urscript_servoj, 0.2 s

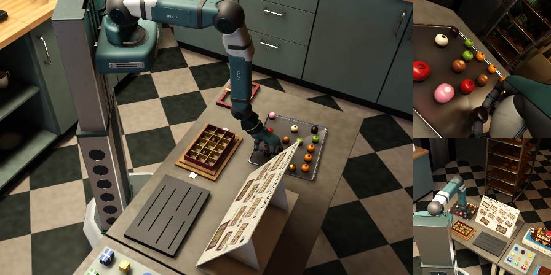R joints 21 79 96 -32 0, 552 -172 15, 0 0 -100, 93 -36 0, 16, tips 17 25 106, 17 69 108, 6 43 74. Torso joints 860. Base. Camera 228 -1265 1231, 6 70 -71, 100 -6 2
servoj([0.3650, 1.3713, 1.6831, -0.5564, -0.0023])
rq_move(212)
set_thumb([0.017, 0.025, 0.106])
set_index([0.017, 0.069, 0.108])
set_middle([0.006, 0.043, 0.074])
set_torso([0.860])
set_base([0.000, 0.000, 0.0000])

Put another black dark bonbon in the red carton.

rq_move(221)
set_thumb([0.017, 0.028, 0.106])
set_index([0.017, 0.065, 0.108])
set_middle([0.006, 0.043, 0.075])
set_base([0.000, 0.000, -0.0003])
